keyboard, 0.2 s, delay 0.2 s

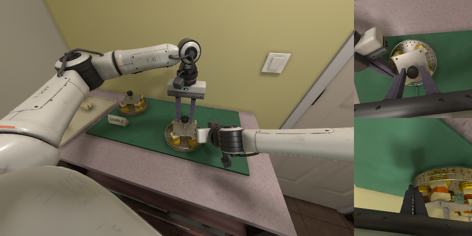R 123 402 397, -7 65 76, -100 0 -9, 3. L 34 324 389, 0 100 0, -98 0 21, 40. Base. Head 32 39. Camera 431, 0 63 78, 100 0 0

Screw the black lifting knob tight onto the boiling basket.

R> x3 L> s1 q24
